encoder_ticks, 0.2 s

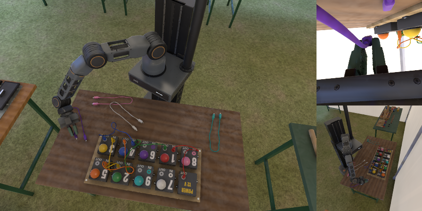R joints 31 74 66 67 64 44, 619 -153 76, 44 70 -56, -85 52 -2, 13. Torso joints 563. Base. Camera 745 443 1058, -46 -27 -84, -54 84 3
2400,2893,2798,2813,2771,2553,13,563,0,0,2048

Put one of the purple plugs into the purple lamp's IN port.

2388,2711,3003,2724,2683,2512,0,563,0,0,2048
